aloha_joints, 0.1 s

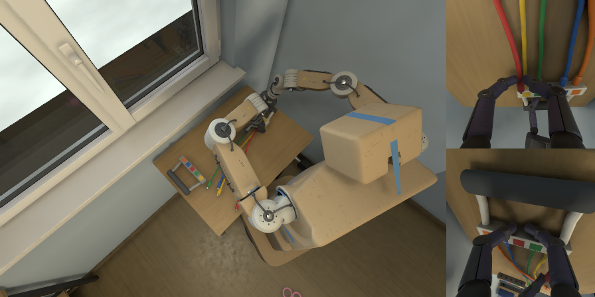R joints 99 -5 -126 49 -40 31 -46, 542 -22 21, 11 36 -93, -88 -39 -26, 12, tips 0 -15 146, 0 14 147. L joints 104 8 -105 88 -63 9 13, 433 46 58, 8 -23 -97, 93 36 -1, 5, tips 0 10 145, 0 -11 146. Torso joints 394. Base. Camera 12 417 1061, 37 -15 -92, -43 -90 -2
[1.818, 0.148, -1.835, 1.529, -1.100, 0.151, 0.223, 0.04, 0.000, 0.010, 0.145, 0.000, -0.011, 0.146, 1.733, -0.084, -2.197, 0.852, -0.696, 0.540, -0.797, 0.10, 0.000, -0.015, 0.146, 0.000, 0.014, 0.147, 0.394, 0.000, 0.000, 0.000]

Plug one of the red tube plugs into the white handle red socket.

[1.814, 0.147, -1.891, 1.323, -1.085, 0.240, 0.055, 0.00, 0.000, -0.012, 0.133, 0.000, 0.021, 0.127, 1.734, -0.084, -2.197, 0.852, -0.696, 0.541, -0.797, 0.10, 0.000, -0.014, 0.146, 0.000, 0.014, 0.147, 0.394, 0.000, 0.000, 0.001]
